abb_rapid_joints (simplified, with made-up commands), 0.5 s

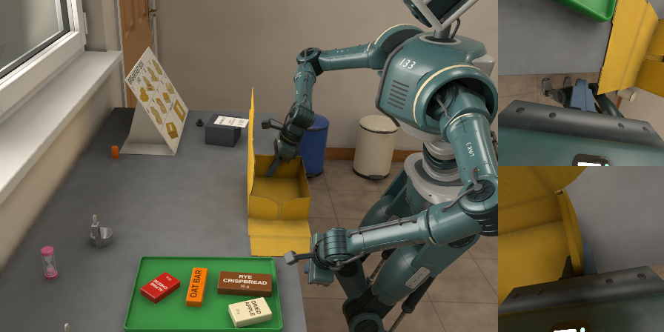R joints 71 37 -104 115 40 -73 90, 432 -118 23, 41 0 -91, 1 -100 1, 9. L joints 23 78 -61 103 113 -39 -6, 349 306 -19, 15 -59 -79, -8 -81 59, 0. Torso joints 413. Base. Camera 532 1256 761, -2 -89 -46, -100 0 4
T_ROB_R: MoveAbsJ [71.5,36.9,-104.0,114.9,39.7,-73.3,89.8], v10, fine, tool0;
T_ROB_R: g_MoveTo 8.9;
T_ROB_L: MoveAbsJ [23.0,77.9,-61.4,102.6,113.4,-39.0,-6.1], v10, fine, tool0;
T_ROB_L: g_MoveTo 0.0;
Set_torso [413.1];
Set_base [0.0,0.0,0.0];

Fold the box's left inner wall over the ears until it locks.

T_ROB_R: MoveAbsJ [71.1,36.8,-104.3,114.8,39.0,-73.3,90.3], v10, fine, tool0;
T_ROB_R: g_MoveTo 0.0;
T_ROB_L: MoveAbsJ [28.7,81.1,-64.0,109.5,109.9,-39.3,2.3], v80, fine, tool0;
T_ROB_L: g_MoveTo 13.0;
Set_base [0.1,0.2,0.0];
